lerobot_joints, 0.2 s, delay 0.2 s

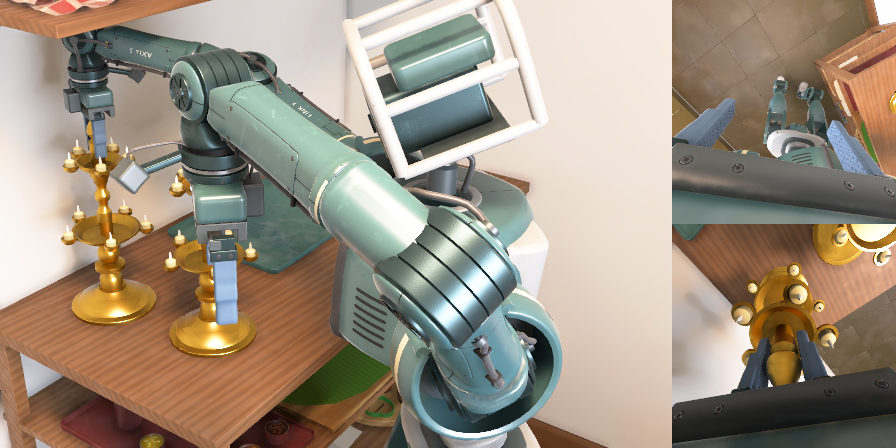R joints 126 54 -129 40 -71 101 140, 482 -591 333, 0 0 -100, -34 94 0, 31. L joints 154 38 -110 104 -38 101 -118, 316 156 468, 0 0 -100, 0 -100 0, 110. Torso joints 451. Base. Camera 364 931 921, -19 -87 -45, -98 20 2
{"right_j1.pos": 126.2, "right_j2.pos": 54.4, "right_j3.pos": -128.7, "right_j4.pos": 39.5, "right_j5.pos": -71.1, "right_j6.pos": 100.5, "right_j7.pos": 139.8, "right_grip.pos": 28, "left_j1.pos": 153.9, "left_j2.pos": 38.5, "left_j3.pos": -109.8, "left_j4.pos": 103.9, "left_j5.pos": -38.0, "left_j6.pos": 101.4, "left_j7.pos": -118.1, "left_grip.pos": 100, "t1.pos": 451.1, "forward.pos": 0.0, "left.pos": 0.0, "turn_left.pos": 0.0}

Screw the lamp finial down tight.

{"right_j1.pos": 125.8, "right_j2.pos": 54.1, "right_j3.pos": -128.7, "right_j4.pos": 38.4, "right_j5.pos": -70.5, "right_j6.pos": 100.9, "right_j7.pos": 152.4, "right_grip.pos": 37, "left_j1.pos": 153.9, "left_j2.pos": 38.5, "left_j3.pos": -109.8, "left_j4.pos": 103.9, "left_j5.pos": -38.0, "left_j6.pos": 101.3, "left_j7.pos": -118.1, "left_grip.pos": 100, "t1.pos": 451.1, "forward.pos": 0.1, "left.pos": 0.0, "turn_left.pos": 0.0}
